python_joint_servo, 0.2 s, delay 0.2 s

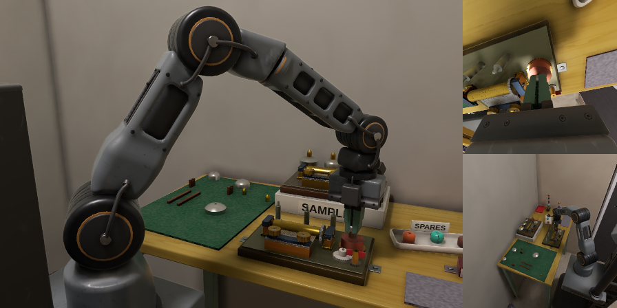R joints 44 25 99 0 56 141, 396 -321 936, 0 0 -100, -8 -100 0, 2. Torso joints 450. Base. Camera -323 -426 1261, 86 45 -25, 46 -89 -1
arm.servo_j([0.761, 0.436, 1.728, -0.004, 0.974, 2.466])
arm.gripper.move(0.002)
torso.move(0.450)
base.move(0.000, 0.000, 0.000)

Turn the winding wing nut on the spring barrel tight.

arm.servo_j([0.760, 0.435, 1.726, -0.004, 0.979, 2.948])
arm.gripper.move(0.043)
